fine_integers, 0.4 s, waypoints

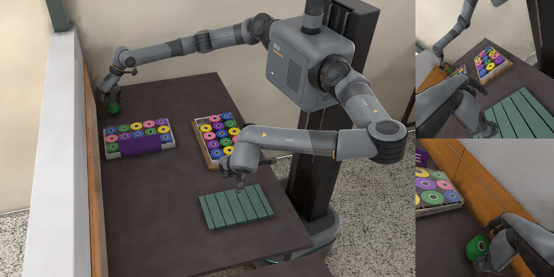R 687 -474 51, 0 0 -100, 98 22 0, 28, tips 16 14 124, 26 73 125, 6 44 72, -13 40 64. L 448 213 103, 0 0 -100, 10 99 0, 41, tips 17 -7 124, 27 -85 125, 6 -44 74, -13 -40 66. Base. Camera 876 942 997, -32 -69 -65, -90 43 -1
68704,-47356,5139,-19672,-24494,-35,2796,1625,1385,12367,2587,7280,12505,560,4382,7187,-1314,4001,6396,44825,21313,10345,-1626,-31333,-42,4082,1676,-731,12374,2704,-8508,12495,560,-4419,7436,-1309,-4007,6649,0,0,0

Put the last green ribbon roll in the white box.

62722,-41953,8807,-14431,-27860,-15,1327,1761,2441,12279,2488,6136,12307,560,4388,6760,-1317,4005,5970,44785,21326,10365,-1627,-31340,-40,4059,1669,-765,12374,2730,-8525,12496,560,-4423,7394,-1326,-4063,6613,7,0,0
